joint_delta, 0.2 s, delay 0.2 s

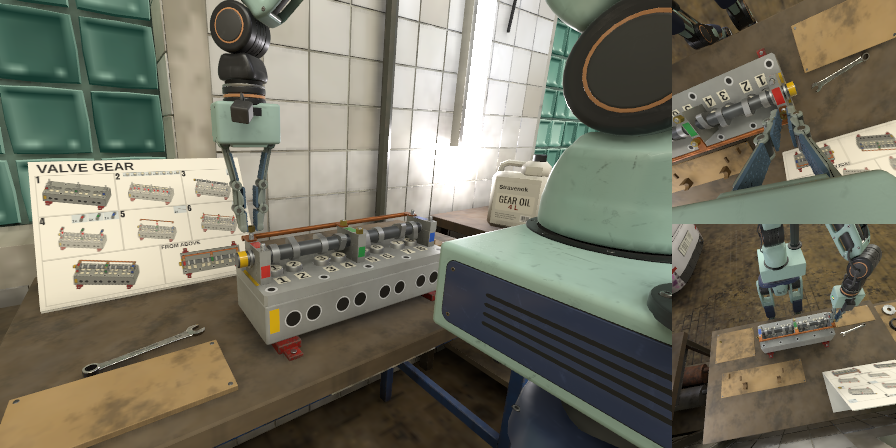R joints -5 31 28 106 -19 48 -131, 451 218 1014, 0 0 -100, 10 100 0, 12. Torso joints 438. Base. Camera -89 393 1159, 81 -52 -27, -53 -85 2

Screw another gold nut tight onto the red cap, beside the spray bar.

R496510495505493486506495
